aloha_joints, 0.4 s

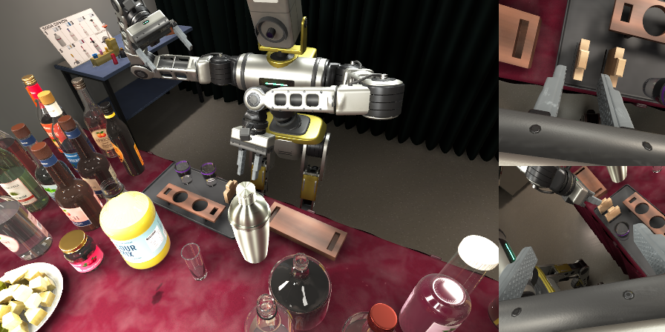R joints 98 80 -34 111 -40 92 6, 281 -250 364, 32 75 -58, 83 -52 -20, 110. L joints 112 21 -96 113 -95 80 84, 420 6 105, 41 -7 -91, -17 -99 0, 36. Torso joints 407. Base. Camera 965 272 694, -66 -31 -68, -35 93 -9
[1.948, 0.361, -1.675, 1.970, -1.665, 1.403, 1.464, 0.33, 1.713, 1.403, -0.601, 1.933, -0.702, 1.610, 0.105, 1.00, 0.407, 0.000, 0.000, 0.000]

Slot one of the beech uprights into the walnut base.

[1.871, 0.343, -1.736, 1.933, -1.761, 1.347, 1.462, 0.33, 1.713, 1.403, -0.601, 1.933, -0.702, 1.610, 0.105, 1.00, 0.407, 0.000, 0.000, 0.000]
